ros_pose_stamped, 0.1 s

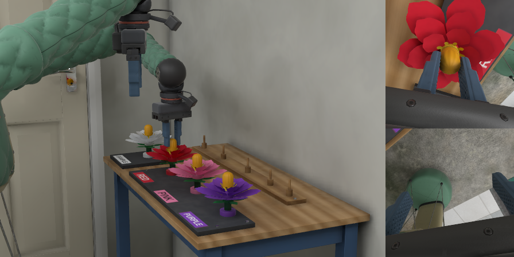R 547 -372 362, 0 0 -100, 0 -100 0, 110. L 627 161 113, 0 0 -100, -87 -50 0, 26. Camera 612 -1721 565, 4 98 -21, 100 -4 -1
right_pose: {position: {x: 0.5472, y: -0.3722, z: 0.3624}, orientation: {x: 1.000, y: 0.000, z: -0.001, w: 0.000}}
right_gripper: {position: 0.1100}
left_pose: {position: {x: 0.6265, y: 0.1609, z: 0.1126}, orientation: {x: 0.865, y: -0.502, z: -0.001, w: 0.001}}
left_gripper: {position: 0.0256}

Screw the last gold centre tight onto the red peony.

right_pose: {position: {x: 0.5472, y: -0.3722, z: 0.3617}, orientation: {x: 1.000, y: 0.000, z: -0.001, w: 0.001}}
left_pose: {position: {x: 0.6262, y: 0.1607, z: 0.1124}, orientation: {x: 0.718, y: -0.696, z: -0.002, w: 0.000}}
left_gripper: {position: 0.0166}
